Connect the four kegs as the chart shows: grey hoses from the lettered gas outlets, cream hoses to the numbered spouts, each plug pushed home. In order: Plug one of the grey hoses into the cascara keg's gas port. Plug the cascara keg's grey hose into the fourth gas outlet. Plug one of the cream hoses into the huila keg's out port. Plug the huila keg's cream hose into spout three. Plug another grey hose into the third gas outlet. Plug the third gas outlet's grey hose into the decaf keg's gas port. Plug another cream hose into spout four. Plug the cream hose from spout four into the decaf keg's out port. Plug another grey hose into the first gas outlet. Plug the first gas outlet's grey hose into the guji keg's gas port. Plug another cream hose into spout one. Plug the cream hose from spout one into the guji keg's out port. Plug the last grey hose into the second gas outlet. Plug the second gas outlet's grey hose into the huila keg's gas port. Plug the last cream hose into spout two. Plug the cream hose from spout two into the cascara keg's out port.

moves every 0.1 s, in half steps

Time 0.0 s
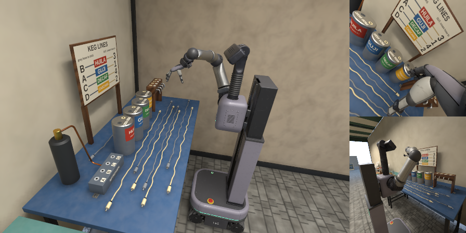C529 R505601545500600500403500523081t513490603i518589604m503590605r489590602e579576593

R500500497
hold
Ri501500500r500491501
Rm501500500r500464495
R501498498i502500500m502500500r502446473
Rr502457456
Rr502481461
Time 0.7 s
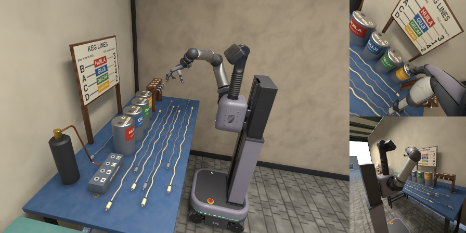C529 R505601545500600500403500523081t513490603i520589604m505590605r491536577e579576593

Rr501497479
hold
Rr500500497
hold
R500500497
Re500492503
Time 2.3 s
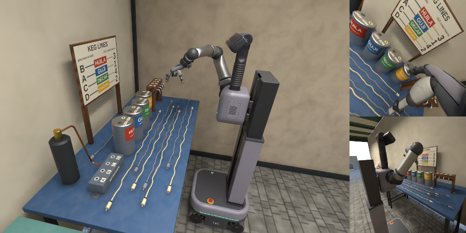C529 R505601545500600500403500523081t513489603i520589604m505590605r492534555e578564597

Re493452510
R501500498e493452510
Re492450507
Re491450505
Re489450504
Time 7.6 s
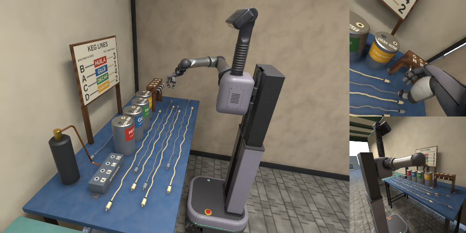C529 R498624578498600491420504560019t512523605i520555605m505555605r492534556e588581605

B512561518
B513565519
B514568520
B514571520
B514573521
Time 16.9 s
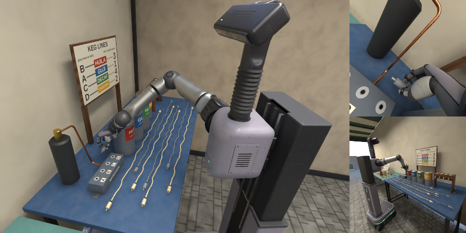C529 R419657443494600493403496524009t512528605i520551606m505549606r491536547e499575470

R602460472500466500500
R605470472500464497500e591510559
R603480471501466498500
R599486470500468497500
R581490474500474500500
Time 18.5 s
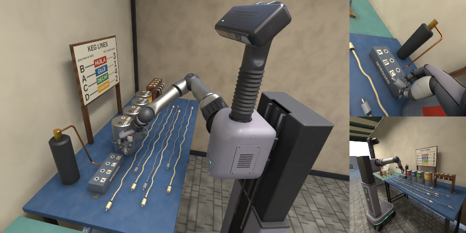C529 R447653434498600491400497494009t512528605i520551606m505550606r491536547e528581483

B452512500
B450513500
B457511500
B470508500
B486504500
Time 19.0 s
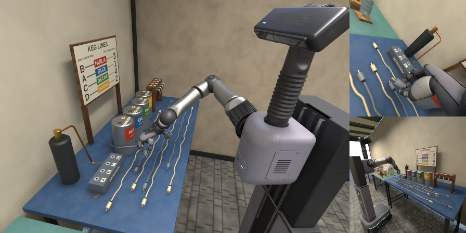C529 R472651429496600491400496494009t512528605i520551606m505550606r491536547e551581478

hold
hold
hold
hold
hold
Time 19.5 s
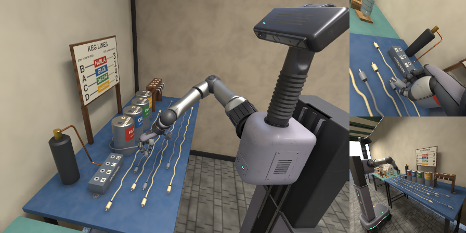C529 R471652429497600491400496494009t512528605i520551606m505549606r491536547e551581478

hold
hold
hold
hold
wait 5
R498500496503494502500
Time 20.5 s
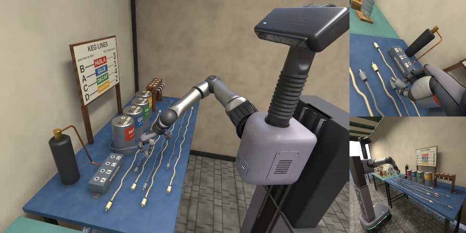C529 R472652429497600491400496494009t512528605i520551606m505549606r491536547e551581478

R495502494505486506500
R490506490510474513500
R487510487517462518500
R482512484519452522500
R482512484520446523500
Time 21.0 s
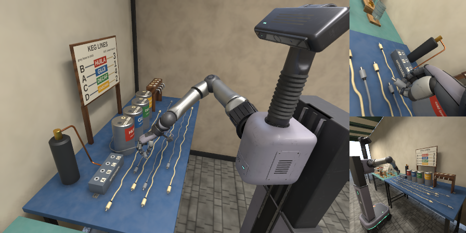C529 R469653428490599497403490476009t512528605i520551606m505549606r491536547e549580477

R484510485518442519500
R490504487515438514500
R496498492509436505500
R500490500506438499500
R501484508504438495500e410356371
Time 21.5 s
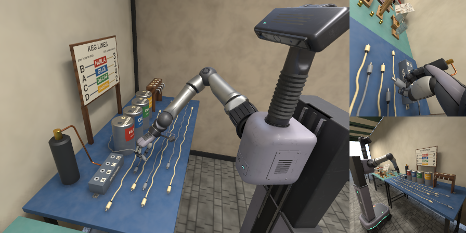C529 R467655426483599500422487439009t512528605i520551606m505549606r491536547e540567470

R501478511503436492500e416388367
R505478509504434488500
R509482505504432485500
R512484504503432482500
R512484501502432484500
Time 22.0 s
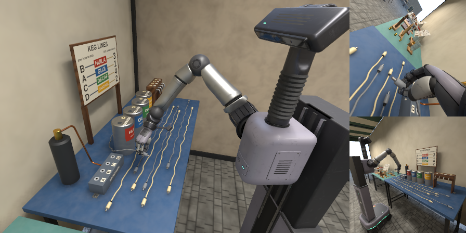C529 R468652428490599496455492411009t512528605i520551606m505549606r491536547e526552449

R510484503504432485500
R510484503504432485500e459518456
R510484503504432485500e459522458
R510486503504432485500e462526461
R509486502503434487500e466528466
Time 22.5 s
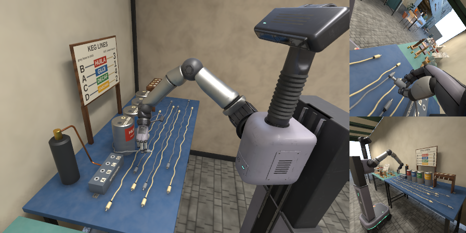C529 R470649429502600496498496400009t512528605i520551606m505549606r491536547e518555441

R509486502503438487500
R507488500503450490500
R504490501502462491500
R503494500501476496500
hold
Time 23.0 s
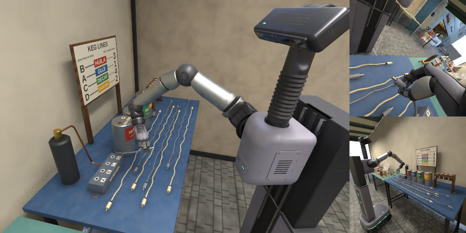C529 R471647429509600499530496405009t513528605i520551606m505549606r491536547e513559436

hold
hold
hold
B500499500
B500495499
B499489498
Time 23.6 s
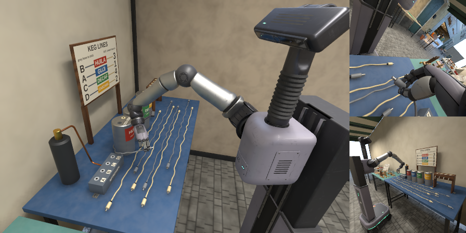C529 R471647430509600499532496405009t513528605i520551606m505549606r491536547e513559437

B498481496
R503498502 B497475495
B497468493
B496463492
B496457491
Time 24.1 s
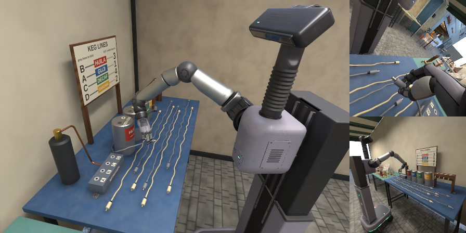C529 R473647446509600499530496405009t513528605i520551606m505549606r491536547e515559452

B495452490
B495446489
B494442488
B494438487
B493434486
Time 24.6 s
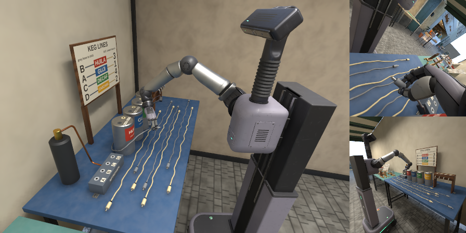C529 R478647479509600499526496403009t512528605i520551606m505549606r491536547e520559484

B493431486
B492428486
B492426485
B492425484
B492424484
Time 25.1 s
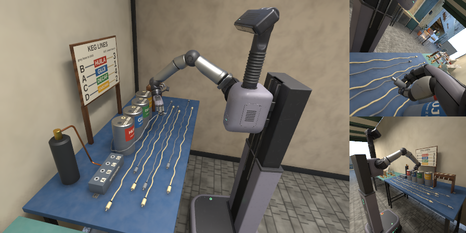C529 R486647523509600498521496402009t512528605i520551606m505549606r491536547e528559525

B492424484
B491424484
B492425484
B492426485
B493429485
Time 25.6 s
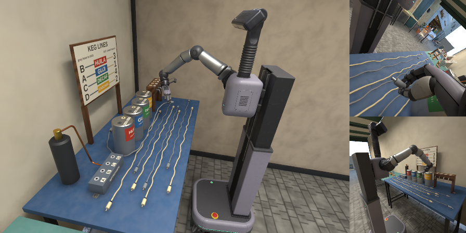C529 R498647568509600498515496401009t512528605i520551606m505549606r491536547e540559567

B493431486
B493434487
B493438487
B494442488
B495447489
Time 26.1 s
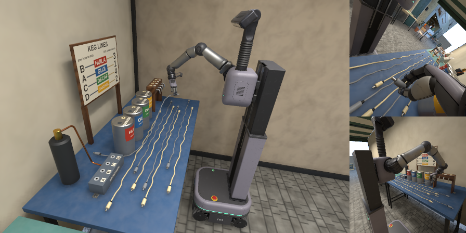C529 R510647606509600497510496401009t512528605i520551606m505549606r491536547e552559603

B495451490
B495457491
B496463492
B497469493
B498475495
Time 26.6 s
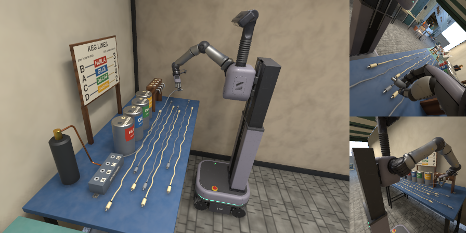C529 R518647630509600497507496400009t512528605i520551606m505550606r491536547e560559626

B498481497
B499488498
hold
hold
hold
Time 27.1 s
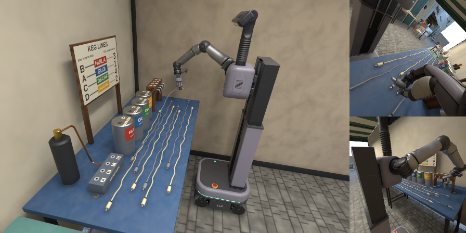C529 R520647636509600497506496400009t512528605i520551606m505550606r491536547e562559632

hold
R502492501e502494501
R502476501e500478500
R501456498e500458500
R501438496e503442500
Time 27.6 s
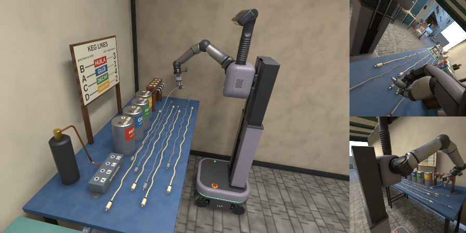C529 R520644636509600497506496400009t512528605i520551606m505550606r491536547e562557632

R502430497e503436500
R502430497e503436500
R501440498e500442500
R501460498e496458502
hold
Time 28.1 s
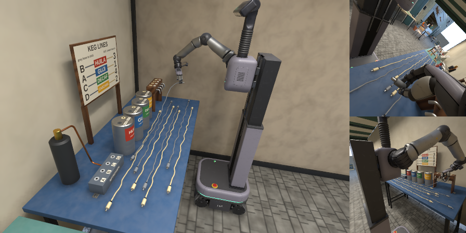C529 R520632636509600497506496400009t512528605i520551606m505550606r491536547e562545632

hold
hold
hold
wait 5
R495494486501502506500
R486488472501504511500
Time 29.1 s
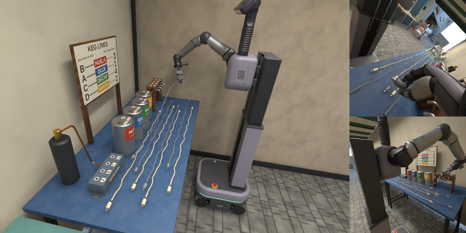C529 R520632636509600497506496400009t512528605i520551606m505550606r491536547e562544632

R475480448504506521500
R463472424505508529500
R453466403506512538500
R446462393507514543500
R442462388507514546500e529444469
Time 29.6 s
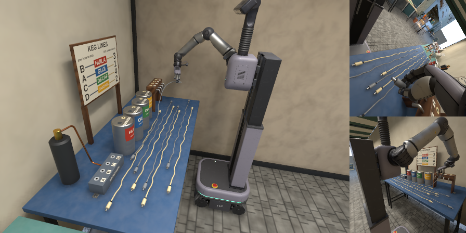C529 R512627623490599501500501400009t512528605i520551606m505550606r491536547e566535628

R442460385509514547500
R441462384509514547500
R441462384507514546500
R441462384507514546500
R441462384507516546500
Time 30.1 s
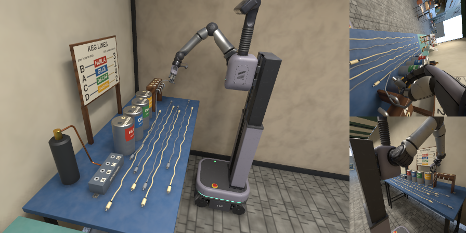C529 R498620601461591509490506401009t512528605i520551606m505549606r491536547e570528624

R441462384509516547500
R441464384509514547500
R441464384509514547500
R439462382508514549500
R438462384506514548500i499489496
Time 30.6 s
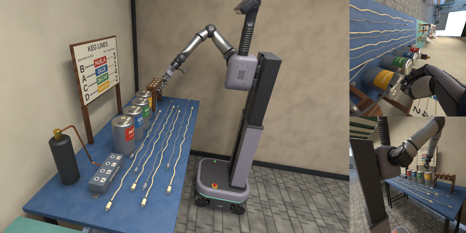C529 R485613580437575520478508403000t513538602i519545604m505543603r491536547e566532625

R435462387506514548500r500501500
R429466402506514548500t499495502i501500501m501501502r500498508
R421470422506514548500t499497502i500499501m501500502
R409474451506514545500t499498502i500498501m500498502
R401478477506512545500t500502501i500496500
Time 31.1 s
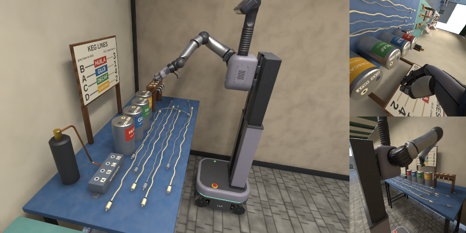C529 R470606563420551531467505406000t513535604i520545605m506543605r492534555e555544621

R396482498506512542500t500503499i500498499m500498499
R411488507506510535500t501509497i499495499m500496498r500500498e466564479
R441494508t500505498i499498499m500497499e480542487
Rt500504499r500500497
Ri499498499
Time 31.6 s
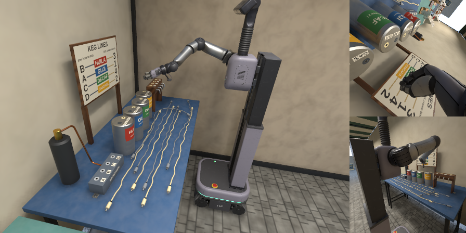C529 R455603564414534537461501408000t513536604i520543605m506542605r492534553e549553616

Rr500501498
R500498500
hold
R506500499498500499500t500504499m500499499
R516502505493498492500t500499500i500502500m500503500r500500501
R532506514485496486500t500492500i501509501m500510500r500499503
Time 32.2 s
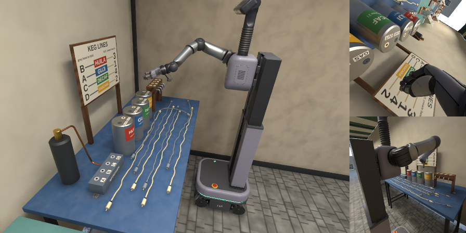C529 R456603565414535537461500408000t513535605i520544605m506543605r492535552e549554617

R554510529472492474500t500488500i501511500m500513500r500499504
R574518542461488462500i500510500
R591522552451486452500r500500502
R603524556445484447500
R609526558441482445500
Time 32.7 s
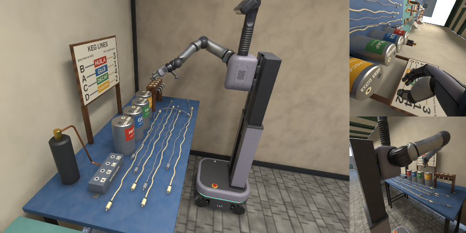C529 R471608572424563516466483407019t513524605i520555606m506555605r492534555e558552632

R611528560441484442500
R611526560447492441500
R611524555454504439500
R613518549465518438500
R614514545476530436500
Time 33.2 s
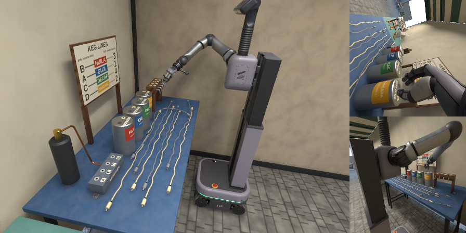C529 R493614582453588490457467416020t513524605i520555606m506555605r492534556e573548645

R616510543486540433500
R614510545492546431500
R610508544497546432500
R598508543498544438500e538382398
R578504537499536452500
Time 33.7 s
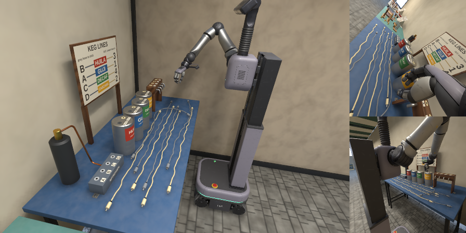C529 R516617589491599491426487433020t513524605i520556606m506555605r492534556e583527635

R555502527500528464500
R532500517
hold
hold
hold
